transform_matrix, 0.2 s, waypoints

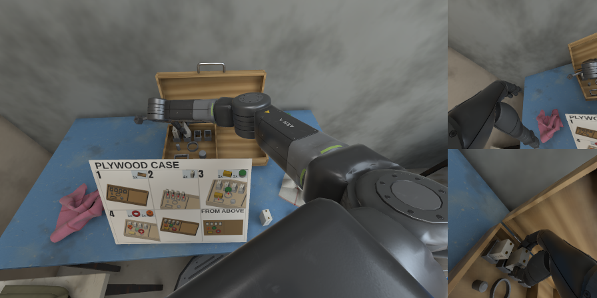R 623 -166 80, -12 -27 -96, 89 -45 1, 29, tips 15 24 124, 24 68 125, 6 68 124, -10 43 56, -22 42 51. L 455 197 495, 0 0 -100, -100 0 0, 96, tips 15 12 123, 21 -106 124, 4 -106 125, -13 -107 122, -28 -104 102. Base. Head -30 52. Camera 63 -35 647, 52 -31 -79, -50 -87 1
right matrix: 0.436 0.891 -0.125 0.623 0.850 -0.454 -0.267 -0.166 -0.294 0.011 -0.956 0.080; gripper: 0.029; thumb: 0.015 0.024 0.124; index: 0.024 0.068 0.125; middle: 0.006 0.068 0.124; ring: -0.010 0.043 0.056; little: -0.022 0.042 0.051
left matrix: 0.000 -1.000 -0.003 0.455 -1.000 0.000 -0.004 0.197 0.004 0.003 -1.000 0.495; gripper: 0.096; thumb: 0.015 0.012 0.123; index: 0.021 -0.106 0.124; middle: 0.004 -0.106 0.125; ring: -0.013 -0.107 0.122; little: -0.028 -0.104 0.102
base: 0.000 0.000 0.000
head: -0.524 0.907

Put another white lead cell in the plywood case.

right matrix: 0.443 0.887 -0.128 0.621 0.846 -0.461 -0.267 -0.169 -0.296 0.010 -0.955 0.070; gripper: 0.010; thumb: 0.017 0.042 0.119; index: 0.023 0.058 0.123; middle: 0.005 0.061 0.123; ring: -0.011 0.043 0.056; little: -0.021 0.041 0.051
left matrix: 0.000 -1.000 -0.003 0.455 -1.000 0.000 -0.003 0.197 0.003 0.003 -1.000 0.496
